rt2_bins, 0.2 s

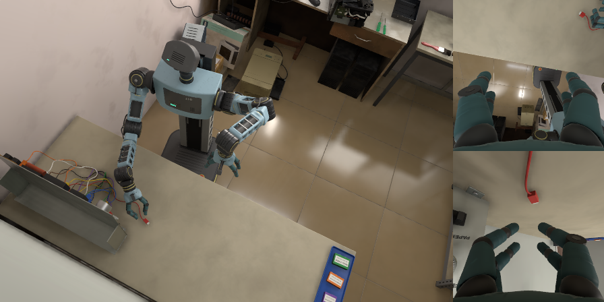R 659 -37 100, 55 51 -66, -68 73 0, 28, tips 18 -22 131, 19 23 131, -19 22 131, -19 -23 131. L 454 300 460, 0 0 -100, 0 -100 0, 112, tips 19 66 131, 19 -66 131, -19 -66 131, -19 66 131. Base. Camera 1040 372 1730, -46 -5 -89, -27 96 8

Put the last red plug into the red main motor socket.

0 127 130 128 128 128 157 189 128 128 128 128 128 128 128 128 128 128 128 128 128 128 128 128 128 128 0 128 128 128 128 128 128 128 128 128 128 128 128 128 128 128
